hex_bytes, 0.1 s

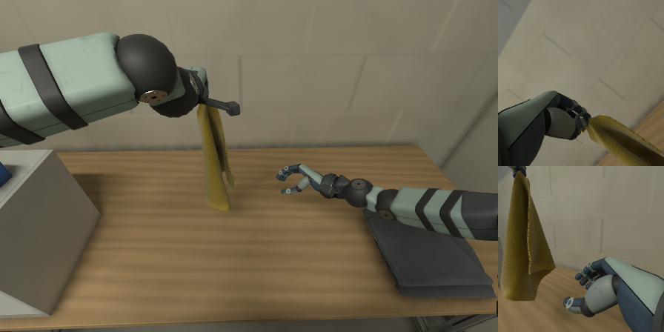R 96 499 456, -83 56 0, -17 -26 95, 33, tips 12 16 104, 17 62 105, 3 62 105, -11 63 102. L -103 253 483, -2 86 50, 4 50 -86, 0, tips 10 -42 101, 19 -46 105, 1 -47 106, -11 -40 103. Base. Head 0 43. Camera 766, 0 69 73, 100 0 0

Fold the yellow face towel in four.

800800800800800800967800800800800800800800800800800800800800800800800800800FFF800800800800800800800800800800800800800800800800800
